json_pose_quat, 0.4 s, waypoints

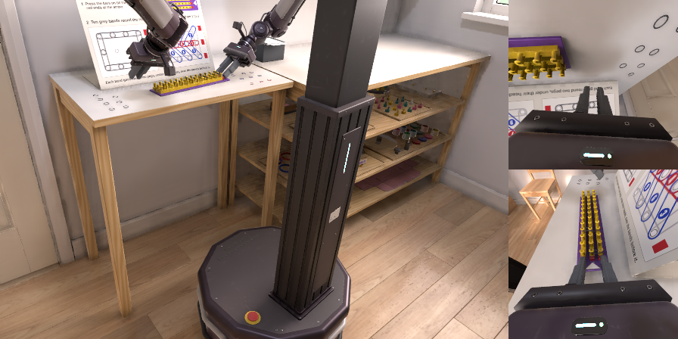R 430 -121 820, 0 82 -58, 100 0 1, 27. L 470 192 857, 67 13 -73, 1 98 19, 13. Base. Camera -565 760 1216, 58 -63 -51, -71 -70 7
{"right": {"position": [0.430, -0.121, 0.820], "rotation": [0.323, -0.627, -0.628, -0.328], "gripper": 0.027}, "left": {"position": [0.470, 0.192, 0.857], "rotation": [0.358, 0.039, 0.929, 0.087], "gripper": 0.013}, "base": [0.000, 0.000, 0.000]}

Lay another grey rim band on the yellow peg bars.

{"right": {"position": [0.427, -0.121, 0.808], "rotation": [0.316, -0.633, -0.631, -0.317]}, "left": {"position": [0.473, 0.269, 0.841], "rotation": [0.354, 0.048, 0.928, 0.109]}}
